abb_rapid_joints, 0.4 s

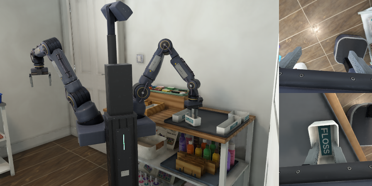R joints 98 12 -29 115 27 41 33, -113 -501 61, 0 0 -100, -5 100 0, 30. L joints 19 9 -3 82 -18 82 -20, 399 436 275, 0 0 -100, 0 -100 0, 110. Torso joints 484. Base. Camera -1397 293 552, 93 -31 -21, -32 -95 -2
T_ROB_R: MoveAbsJ [97.9,12.1,-28.8,115.2,27.2,40.6,33.0], vmax, fine, tool0;
T_ROB_R: g_MoveTo 30.0;
T_ROB_L: MoveAbsJ [18.6,8.7,-2.9,82.3,-18.3,81.9,-20.0], vmax, fine, tool0;
T_ROB_L: g_MoveTo 110.0;
Set_torso [483.6];
Set_base [0.0,0.0,0.0];

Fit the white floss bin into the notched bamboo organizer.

T_ROB_R: MoveAbsJ [97.5,11.2,-29.2,115.1,26.2,41.4,33.8], vmax, fine, tool0;
T_ROB_R: g_MoveTo 37.9;
